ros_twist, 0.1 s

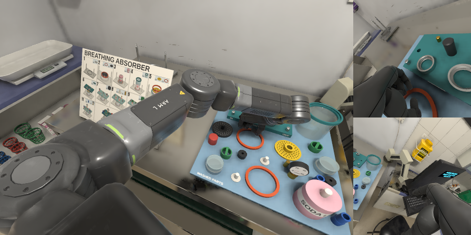R 365 -388 482, 0 0 -100, 100 0 0, 96, tips 15 -12 123, 21 106 124, 4 106 125, -13 107 122, -28 104 102. L 584 128 27, 0 0 -100, -23 -97 0, 10, tips 18 -28 106, 18 -64 108, 6 -43 74, -10 -40 66, -21 -39 59. Base. Head 41 45. Camera 54 51 550, 53 47 -71, 66 -75 0

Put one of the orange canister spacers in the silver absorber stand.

right_twist: {linear: {x: 0.000, y: 0.000, z: 0.000}, angular: {x: 0.00, y: 0.00, z: 0.00}}
right_gripper: {position: 0.096}
right_thumb: {thumb_x: 0.000, thumb_y: 0.000, thumb_z: 0.000}
right_index: {index_x: 0.000, index_y: 0.000, index_z: 0.000}
right_middle: {middle_x: 0.000, middle_y: 0.000, middle_z: 0.000}
right_ring: {ring_x: 0.000, ring_y: 0.000, ring_z: 0.000}
right_little: {little_x: 0.000, little_y: 0.000, little_z: 0.000}
left_twist: {linear: {x: 0.000, y: 0.000, z: 0.000}, angular: {x: 0.00, y: 0.00, z: 0.00}}
left_gripper: {position: 0.003}
left_thumb: {thumb_x: -0.011, thumb_y: 0.097, thumb_z: 0.047}
left_index: {index_x: -0.018, index_y: -0.104, index_z: 0.058}
left_middle: {middle_x: 0.000, middle_y: -0.010, middle_z: 0.029}
left_ring: {ring_x: 0.000, ring_y: 0.000, ring_z: 0.010}
left_little: {little_x: 0.000, little_y: 0.010, little_z: 0.020}
cmd_vel: {linear: {x: 0.000, y: 0.000}, angular: {z: 0.00}}
head: {pan: 0.00, tilt: 0.00}
